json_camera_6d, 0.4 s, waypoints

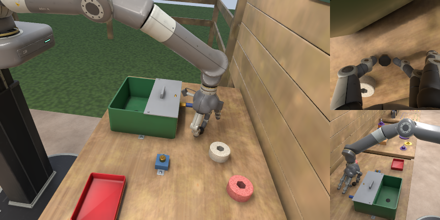R 147 74 843, -6 81 58, 57 -45 69, 44, tips 0 -34 176, 30 113 166, 0 33 178, -30 114 166. Base. Camera 565, 6 -82 -58
{"arm": {"position": [0.147, 0.074, 0.843], "rotation": [-0.821, -0.368, 0.436, 0.568, -0.448, 0.690], "gripper": 0.044, "thumb": [0.000, -0.034, 0.176], "index": [0.030, 0.113, 0.166], "middle": [0.000, 0.033, 0.178], "ring": [-0.030, 0.114, 0.166]}, "base": [0.000, 0.000, 0.000]}

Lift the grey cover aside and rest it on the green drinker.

{"arm": {"position": [0.146, 0.059, 0.834], "rotation": [-0.814, -0.374, 0.445, 0.578, -0.443, 0.685], "gripper": 0.045, "thumb": [0.000, -0.034, 0.176], "index": [0.030, 0.124, 0.158], "middle": [0.000, 0.033, 0.178], "ring": [-0.030, 0.124, 0.158]}, "base": [0.000, 0.000, 0.000]}
